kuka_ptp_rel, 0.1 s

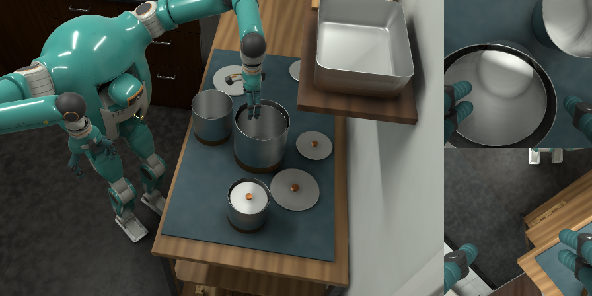R joints 125 89 -91 122 118 -90 -32, 353 -258 1112, 0 0 -100, 0 100 0, 82, tips 0 -50 146, 12 49 147, -12 49 147. L joints 112 67 -86 87 110 -93 7, 508 243 1094, 0 1 -100, -80 60 0, 93, tips 0 56 146, 12 -55 147, -12 -54 147. Torso joints 474. Base. Camera 1077 -494 2051, -42 45 -79, 73 69 0

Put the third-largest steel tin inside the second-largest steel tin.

R: GRIP(82.8)
L: PTP_REL {A1 -0.22, A2 2.37, A3 0.65, A4 6.14, A5 0.27, A6 0.90, A7 3.69}
L: GRIP(90.0)
L: SET_thumb({thumb_x 0.0, thumb_y -1.9, thumb_z -0.4})
L: SET_index({index_x 0.0, index_y 1.5, index_z -0.8})
L: SET_middle({middle_x 0.0, middle_y 1.5, middle_z -0.8})
